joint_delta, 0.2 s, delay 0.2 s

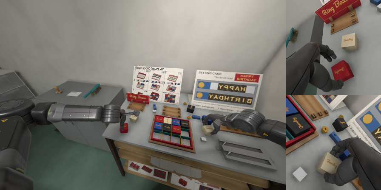R joints 93 57 -102 98 -112 43 -148, 557 -263 41, 0 0 -100, 95 32 0, 47, tips 15 15 125, 24 78 125, 7 77 125, -10 40 66, -21 39 60. L joints 94 58 -101 127 45 -83 96, 447 245 64, 0 1 -100, -93 -36 0, 56, tips 14 -11 125, 24 -82 126, 6 -82 126, -10 -40 66, -21 -39 59. Torso joints 256. Base. Head 15 31. Camera 116 23 542, 79 22 -58, 26 -97 -2

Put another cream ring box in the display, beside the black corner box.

R502501501501502502499482t500509499i500496500m500495499r500500497l500500497 L500500500500500500500501t500500500i500500500m500500500r500500500l500500500 B500500500
